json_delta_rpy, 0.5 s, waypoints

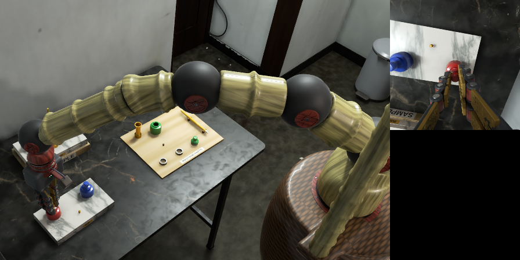R 560 585 826, 0 0 -100, -32 95 0, 13. Base. Camera -181 818 1899, 49 -50 -71, -63 -77 11

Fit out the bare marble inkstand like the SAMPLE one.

{"arm": {"position": {"x": -1.0, "y": -1.6, "z": 3.0}, "rotation": {"roll": 0.1, "pitch": -0.1, "yaw": 0.0}, "grip": 0.05}, "base": {"forward": 0.1, "left": 0.0, "turn_left": 0.0}}
